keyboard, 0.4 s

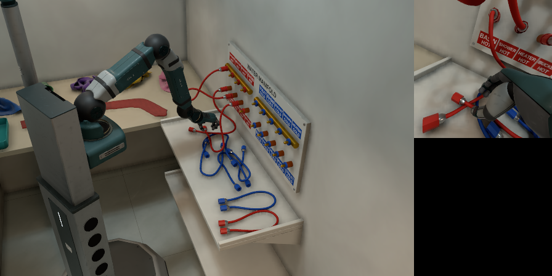R 0 1210 1730, -2 94 35, 96 -8 28, 35, tips 15 22 124, 21 72 125, 4 71 125. Base. Camera 2046, 0 59 81, 100 0 0

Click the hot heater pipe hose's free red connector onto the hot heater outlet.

> a11 f22 w37 k2 q5 x11 thumb 1 4 -1 index 0 -4 0 middle 0 -1 0
